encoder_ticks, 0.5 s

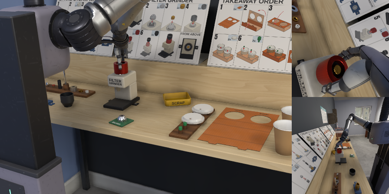R joints 127 28 38 119 57 30 -99, 475 -17 174, 0 0 -100, 87 48 0, 70, tips 12 -2 104, 20 80 105, 5 80 105, -9 34 54. Torso joints 827. Base. Camera -827 -889 603, 81 47 -35, 49 -87 -5
3488,2372,2484,3402,2693,2385,924,70,12,-2,104,20,80,105,5,80,105,-9,34,54,827,0,0,2048

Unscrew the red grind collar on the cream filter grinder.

3424,2257,2596,3373,2800,2784,1376,70,12,-2,104,20,81,105,5,80,105,-9,33,55,828,0,0,2048
